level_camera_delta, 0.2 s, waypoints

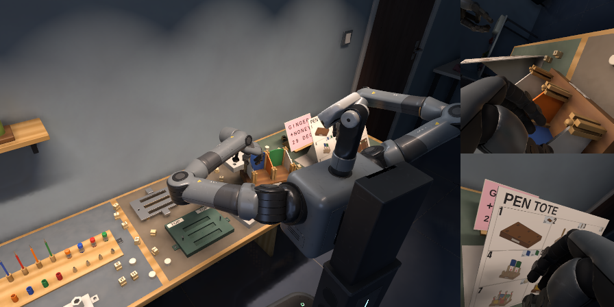R 508 770 1265, 1 100 -1, 11 1 99, 15, tips 17 31 124, 25 63 125, 6 62 125, -13 41 66. L 117 872 1190, -2 94 35, -97 7 -22, 24, tips 17 -27 124, 25 -68 125, 6 -67 125, -13 -40 64. Base. Camera 1012, 1 57 82, 100 -2 0

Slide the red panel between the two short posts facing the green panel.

R500499499500500500501t500500500i500500500m500500500r500500500 L503500437499531501501t500501500i500500500m500500500r500500502 B500500500
